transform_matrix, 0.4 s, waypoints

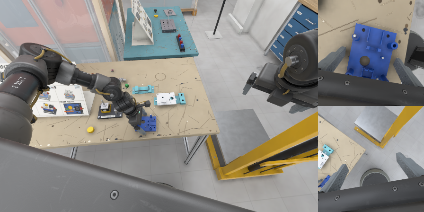R 431 -219 1261, 35 -23 -91, -38 -92 8, 110. L 462 190 876, 9 -36 -93, -97 -26 1, 110. Base. Head 14 55. Camera 120 18 1575, 55 14 -82, 25 -97 0
right matrix: 0.855 -0.384 0.347 0.431 -0.321 -0.920 -0.226 -0.219 0.406 0.082 -0.910 1.261; gripper: 0.110
left matrix: 0.242 -0.966 0.090 0.462 -0.898 -0.258 -0.356 0.190 0.367 0.005 -0.930 0.876; gripper: 0.110
base: 0.000 0.000 0.000
head: 0.251 0.961

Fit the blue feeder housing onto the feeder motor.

left matrix: 0.242 -0.966 0.092 0.462 -0.898 -0.259 -0.356 0.190 0.368 0.003 -0.930 0.876; gripper: 0.070
